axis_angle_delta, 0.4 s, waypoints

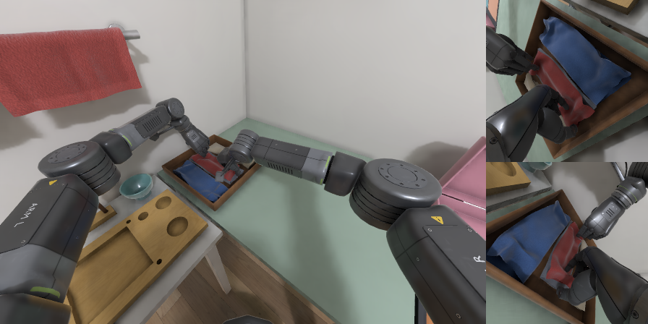R 605 166 815, 27 -13 -95, 46 89 1, 21, tips 15 22 124, 15 72 126, 6 44 74, -10 40 66, -21 39 59. L 694 340 822, 52 20 -83, 38 82 43, 21, tips 15 -22 124, 15 -71 125, 6 -44 74, -10 -40 66, -22 -39 60. Base. Head 12 32. Camera 173 21 1261, 73 17 -66, 20 -98 -3

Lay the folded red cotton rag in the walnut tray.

right position: -0.4 -0.8 4.4; gripper: 2.0; thumb: 0.0 0.0 0.0; index: 0.0 -0.1 0.0; middle: 0.0 0.0 0.0; ring: 0.0 0.0 0.0; little: -0.1 0.0 0.0
left position: -0.4 -0.6 3.0; gripper: 2.0; thumb: 0.0 0.0 0.0; index: 0.0 0.0 0.0; middle: 0.0 0.0 0.0; ring: 0.0 0.0 -0.1; little: 0.1 0.0 -0.1
base: 0.0 0.0 0.0
